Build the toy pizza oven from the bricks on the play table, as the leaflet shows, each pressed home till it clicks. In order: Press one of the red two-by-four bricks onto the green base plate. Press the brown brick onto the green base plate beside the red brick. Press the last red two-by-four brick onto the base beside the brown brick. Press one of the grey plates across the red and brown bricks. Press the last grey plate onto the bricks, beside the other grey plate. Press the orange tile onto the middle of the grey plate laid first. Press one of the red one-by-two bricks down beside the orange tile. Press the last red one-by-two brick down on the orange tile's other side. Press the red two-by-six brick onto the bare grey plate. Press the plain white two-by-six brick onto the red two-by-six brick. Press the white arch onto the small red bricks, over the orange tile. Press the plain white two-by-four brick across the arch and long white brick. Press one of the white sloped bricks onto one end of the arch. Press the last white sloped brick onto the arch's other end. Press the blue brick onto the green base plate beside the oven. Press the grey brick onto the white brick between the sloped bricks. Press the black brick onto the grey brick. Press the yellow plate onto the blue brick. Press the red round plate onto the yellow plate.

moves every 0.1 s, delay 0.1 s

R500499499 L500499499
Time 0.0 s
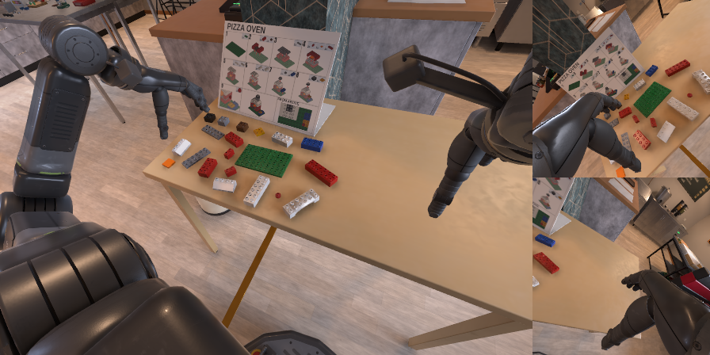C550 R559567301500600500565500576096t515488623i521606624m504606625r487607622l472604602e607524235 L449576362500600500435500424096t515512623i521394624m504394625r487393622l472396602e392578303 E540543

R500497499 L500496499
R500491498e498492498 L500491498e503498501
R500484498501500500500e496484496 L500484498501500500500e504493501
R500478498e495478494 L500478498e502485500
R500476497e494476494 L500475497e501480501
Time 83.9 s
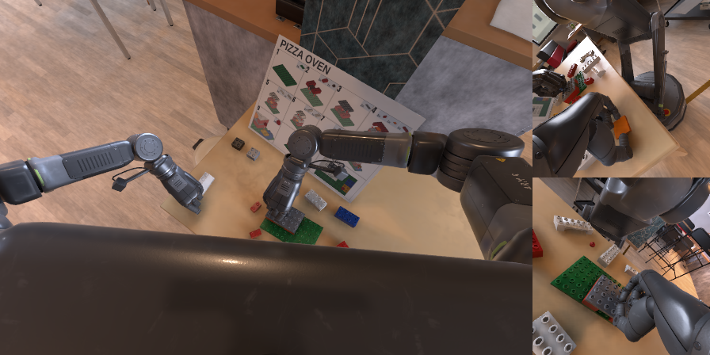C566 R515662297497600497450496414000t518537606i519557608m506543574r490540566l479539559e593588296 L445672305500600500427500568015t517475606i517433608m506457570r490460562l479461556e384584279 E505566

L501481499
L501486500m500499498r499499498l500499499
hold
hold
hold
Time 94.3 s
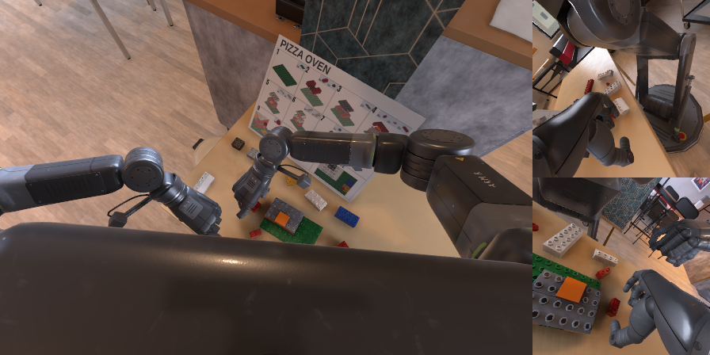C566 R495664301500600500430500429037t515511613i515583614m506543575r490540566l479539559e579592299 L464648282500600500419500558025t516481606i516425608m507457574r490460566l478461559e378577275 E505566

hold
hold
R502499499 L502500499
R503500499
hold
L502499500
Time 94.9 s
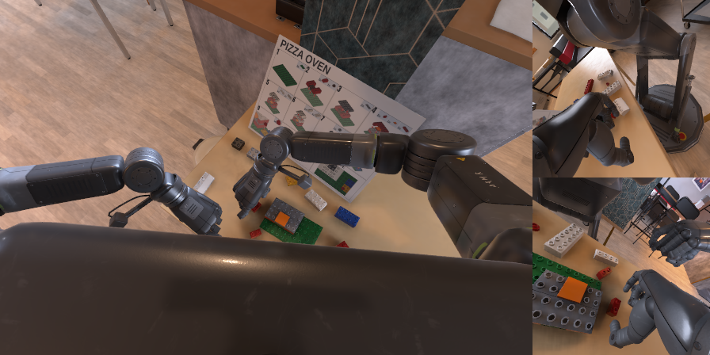C566 R495664301500600500430500429037t515511613i515583614m506543575r490540566l479539559e579592299 L465648281500600500419500558025t516481606i516425608m507457574r490460566l478461559e378577275 E505566

hold
L501499500
R501501500t501505494i501495494
R501505500500501501500
R500508500i501496495
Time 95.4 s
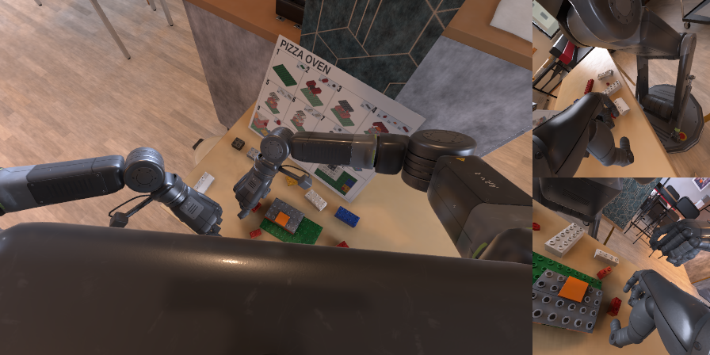C566 R495665301500600500430500429033t515514610i516579611m506543575r490540566l479539559e579593299 L465648281500600500419500558025t516481606i516425608m507457574r490460566l478461559e378577275 E505566

R501510500t501503497i501496498
R500509499t501504499
R500507499t501505499i500495500
R500505500t500504500i500495500
Rt500503500i500495500
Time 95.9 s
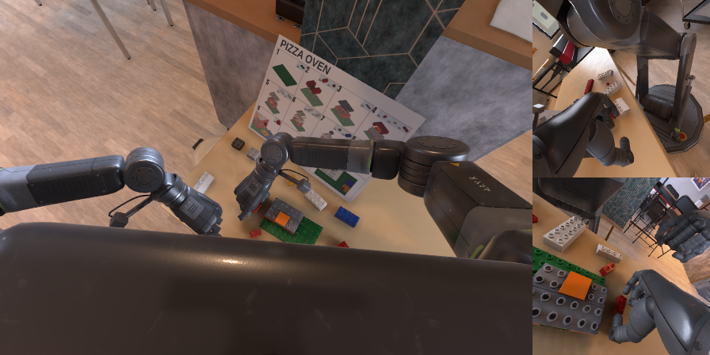C566 R495670301500600500429500429023t517520606i517573608m506543575r490540566l479539559e578595297 L465648281500600500419500558025t516481606i516425608m507457574r490460566l478461559e378577275 E505566

R501500500t500502500i500495500
Ri501495500
Rt501502500i501495500
Rt501504500i501495500
Rt500502499i500498499m500500499
Rt500504498i500496497m501500497r500500498l500500498
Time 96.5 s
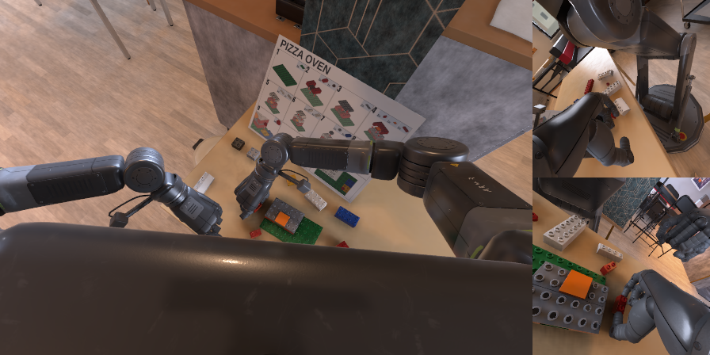C566 R495670301500600500429500429017t517523607i518566608m506543575r490540566l479539559e578595297 L465648281500600500419500558025t516481606i516425608m507457574r490460566l478461559e378577275 E505566

R501498499t500507497i501493496r500500497
R501494500t500506498i501493497m500500497l501500497
R501489500t500507498i501491497m500500497r500500497
R501483500m500500497r500500497l501501497
R501483500m500500497
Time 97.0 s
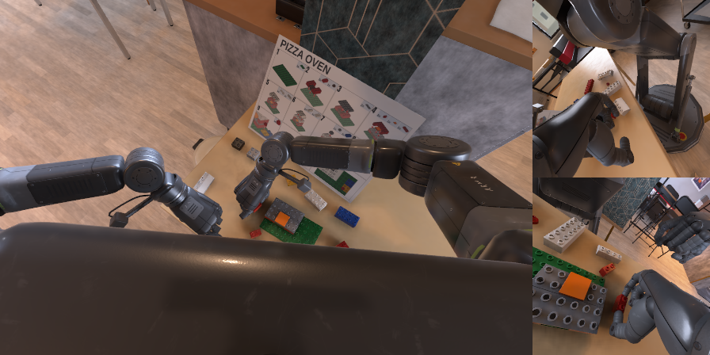C566 R495668301500600500429500429016t517525606i517567608m506544570r490540563l479539556e579594298 L465648281500600500419500558025t516481606i516425608m507457574r490460566l478461559e378577275 E505566

Rm500500497r500500497l500500498
Rm500500497l500500498
R500499500m500500497r500501497l500500498
hold
R503494499500499500500i502491496m500501498l500501499
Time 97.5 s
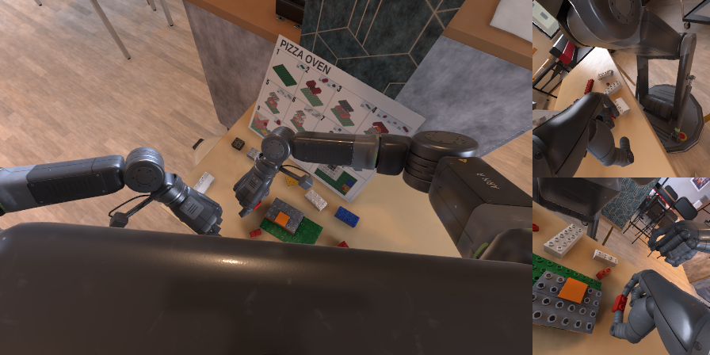C566 R495664301500600500429500429016t517525607i517567608m506544565r491540558l479540553e580593299 L465648281500600500419500558025t516481606i516425608m507457574r490460566l478461559e378577275 E505566

R507484497500496500500m500501498r499501499l500501499
R513478493500491500500e510485506
R523482488500485499500
R525492488500485499500r500501499l500501499
R517504491500490500500
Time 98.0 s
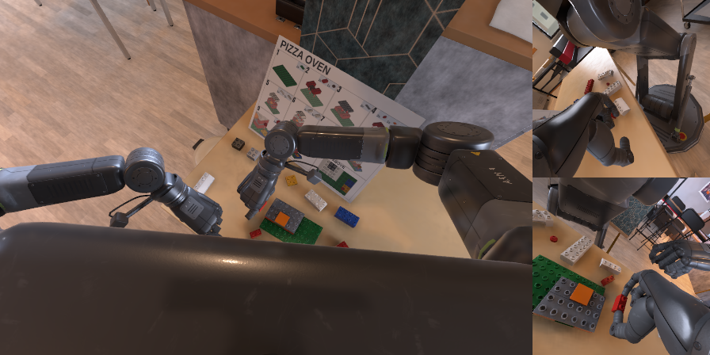C566 R501657298500600500439500421016t517525607i518567608m506545563r490541557l479541552e584588300 L465649281500600500419500558025t516481606i516425608m507457574r490460566l478461559e378578275 E505566

R508510496500495500500
R503507499
hold
hold
R501501499500501500500
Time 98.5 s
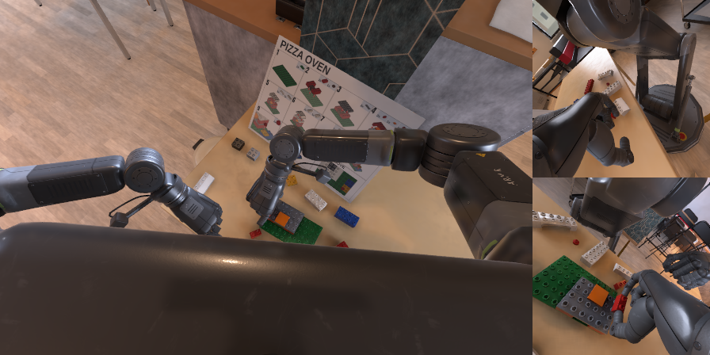C566 R505659296500600500447500415016t517525607i518567608m506545563r490542556l478542551e586589299 L465649281500600500419500558025t516481606i516425608m507457574r490460566l478461559e378578275 E505566

R501504499500503500500
R501504499
R501503500
R501503500
R500503500
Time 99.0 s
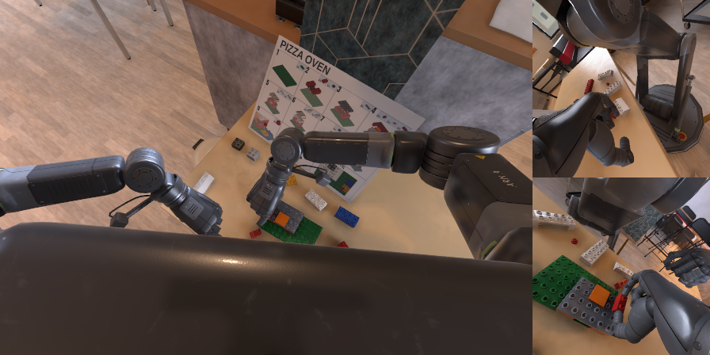C566 R505661295500600500445500416016t517525607i518567608m506545563r490542556l478542551e586590299 L465649281500600500419500558025t516481606i516425608m507457574r490460566l478461559e378578275 E505566

hold
hold
R502503499
R502506499
R502507499
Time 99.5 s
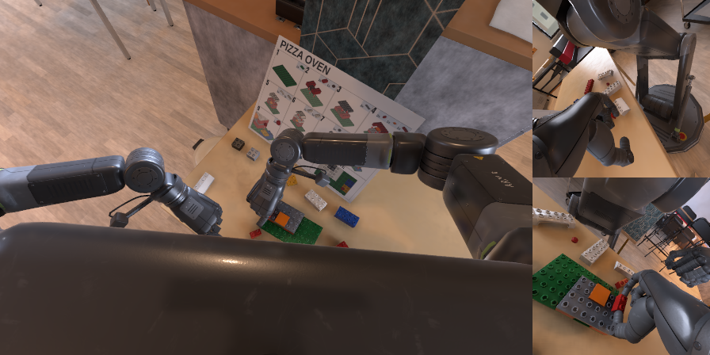C566 R505662295500600500445500416016t517525607i518567608m506545563r490542556l478542551e585590298 L465649281500600500419500558025t516481606i516425608m507457574r490460566l478461559e378578275 E505566

R502506499
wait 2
R502502499
R501500499
hold
R501500499
